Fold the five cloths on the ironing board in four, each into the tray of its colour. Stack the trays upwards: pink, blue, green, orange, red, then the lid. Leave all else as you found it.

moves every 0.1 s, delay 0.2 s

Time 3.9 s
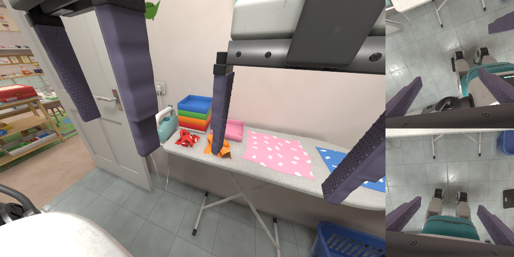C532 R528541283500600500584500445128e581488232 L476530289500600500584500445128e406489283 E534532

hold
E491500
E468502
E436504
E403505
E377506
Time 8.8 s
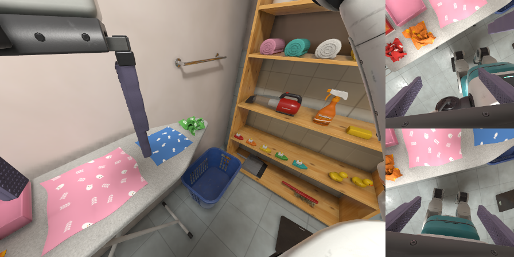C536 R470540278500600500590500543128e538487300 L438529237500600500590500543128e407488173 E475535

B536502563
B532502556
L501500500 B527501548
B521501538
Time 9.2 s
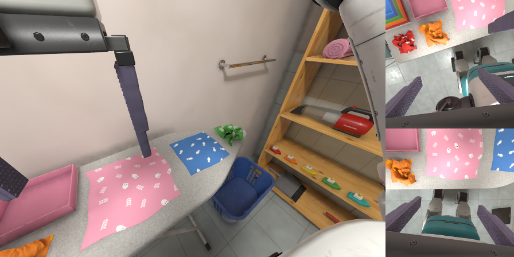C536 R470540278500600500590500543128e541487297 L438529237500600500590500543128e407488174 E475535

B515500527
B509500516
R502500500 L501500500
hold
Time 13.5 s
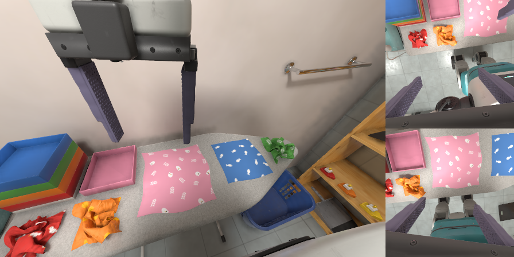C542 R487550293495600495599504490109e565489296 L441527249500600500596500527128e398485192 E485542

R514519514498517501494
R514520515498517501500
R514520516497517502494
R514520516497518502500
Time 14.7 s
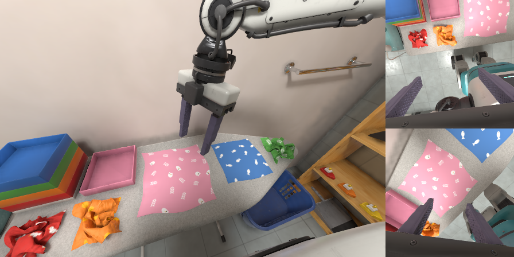C542 R505577313482598491562504422074e589500299 L441527249500600500596500527128e398485192 E485542

R512517514497515501495
R512517513498515501500
R511516513499514501496
R510514512499513501500
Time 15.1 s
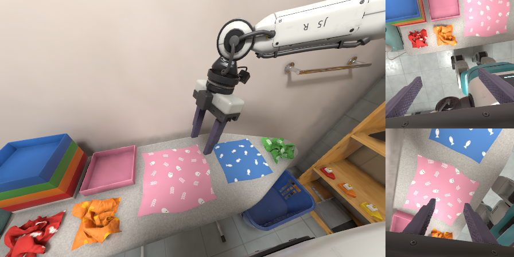C542 R510583318478597491544502410064e594504299 L441527249500600500596500527128e399485192 E485542

R509513511498511501500e511513502
R505508506499507501500
R502503502
R500499500
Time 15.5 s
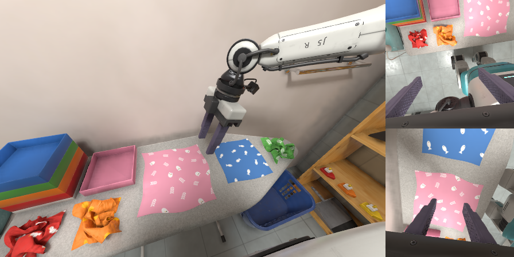C542 R514590323475597493527500404060e598508300 L441527249500600500596500527128e398485192 E485542

hold
hold
hold
hold
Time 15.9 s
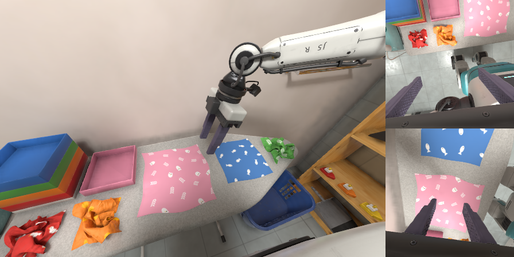C542 R514590323475597493526500404060e599508300 L441527249500600500596500527128e399485192 E485542

L498500500501499499500
L496500502501496499500
L493499503502493498500
L490499504503491496500e494508491
L486500504504489495500e492512488
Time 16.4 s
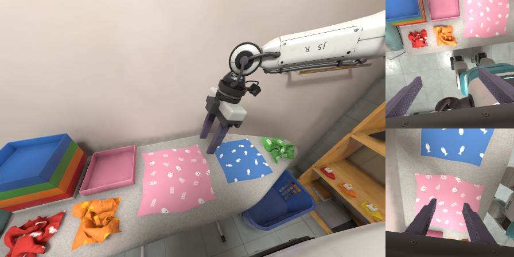C542 R514590323475597493526500404060e599508300 L439526250502600502595498532128e397486191 E485542

L483500505505487494500e490514487
L481500506505485493500e488517486
L479502507505483492500e487519486
L477504507505481490500e486523486
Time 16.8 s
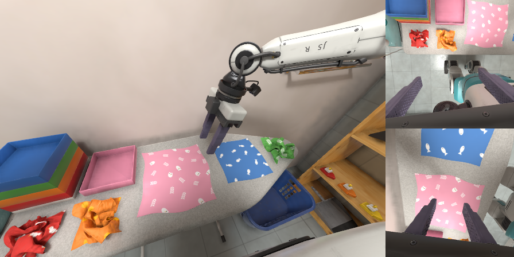C542 R514589323475597493526500404060e599508300 L432526252510599510586486549128e393493186 E485542

L475506508504480489500e485526487
L474508509504480488500e485529489
L474511511503480486500e484532491
L476514512501480485500e483534495
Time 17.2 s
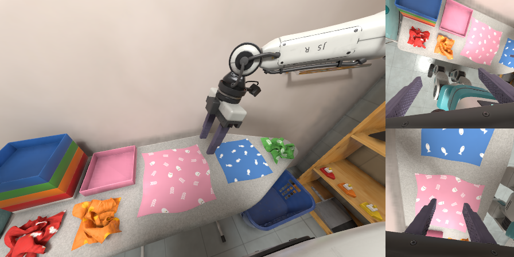C542 R514590323475597493526500404060e599508300 L423529255521596520567471568128e386504180 E485542

L478518514500481485500e483536499
L481521517499482485500e484536503
L486524520498483484500
L491526522496484484500
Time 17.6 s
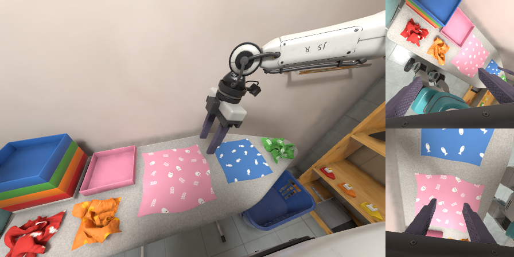C542 R514589323475597493526500404060e599508300 L412537262537587531532457584128e379520180 E485542

L497528525494486485500e487533517
L503529528492488486500e486534526
L509529530492490487500e488532530
Re501501500 L516529531491492489500e491528532
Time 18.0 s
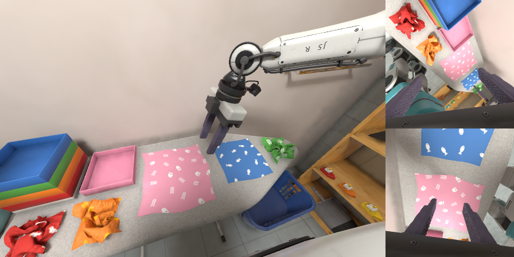C542 R514589323475597493526500404060e599508300 L410547271549580534505459591128e372536188 E485542

L522528531490493491500e492524537
L527525531489495493500e495517540
L531526529489496495500e498511541
L534524527490497499500e500506540
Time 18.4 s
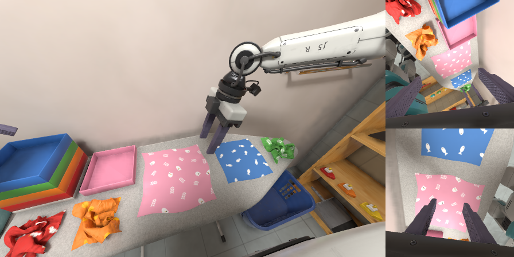C542 R514589323475597493526500404060e599508300 L417559285559576528489473596128e369547204 E485542

L535523524490497501500e503503542
L534521521490497503500e505497541
L532521519491497505500e506491537
L530520516493498506500e508490535
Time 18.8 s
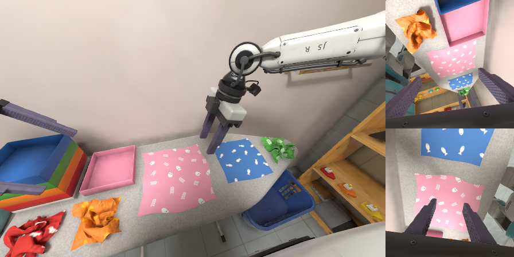C542 R514589323475597493526500404060e599508300 L434571297558580516484492598128e370548222 E485542

L527519513494498507500e509488533
L523518510495497509500e511487529
Re500499500 L519517509496497510500e511485527
L516516508496498509500e512484525
